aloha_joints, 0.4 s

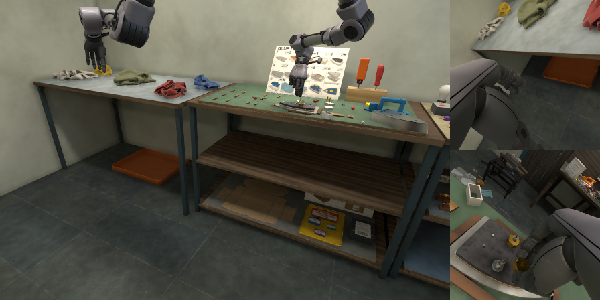R joints -15 38 97 68 -102 -124, 219 -413 864, 0 0 -100, -64 77 0, 17, tips 15 31 124, 22 62 126, 5 62 125, -12 43 56, -28 40 51. L joints 21 21 80 23 -65 -4, 592 425 985, 0 0 -100, -100 0 0, 96, tips 15 12 123, 26 -105 124, 5 -106 125, -16 -106 122, -40 -102 103. Torso joints 611. Base. Camera -694 491 1141, 80 -43 -43, -47 -88 1
[0.370, 0.370, 1.399, 0.393, -1.136, -0.068, 1.00, 0.015, 0.012, 0.123, 0.026, -0.105, 0.124, 0.005, -0.106, 0.125, -0.016, -0.106, 0.122, -0.040, -0.102, 0.103, -0.266, 0.666, 1.698, 1.179, -1.787, -2.172, 0.17, 0.015, 0.031, 0.124, 0.022, 0.062, 0.126, 0.005, 0.062, 0.125, -0.012, 0.043, 0.056, -0.028, 0.040, 0.051, 0.611, 0.000, 0.000, 0.000]

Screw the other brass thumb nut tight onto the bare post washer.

[0.369, 0.369, 1.400, 0.393, -1.136, -0.067, 1.00, 0.015, 0.012, 0.123, 0.026, -0.105, 0.124, 0.005, -0.106, 0.125, -0.016, -0.106, 0.122, -0.040, -0.102, 0.103, -0.284, 0.686, 1.696, 1.195, -1.768, -2.178, 0.02, 0.016, 0.045, 0.120, 0.021, 0.054, 0.123, 0.005, 0.056, 0.123, -0.012, 0.043, 0.056, -0.027, 0.040, 0.051, 0.611, 0.000, 0.000, 0.000]
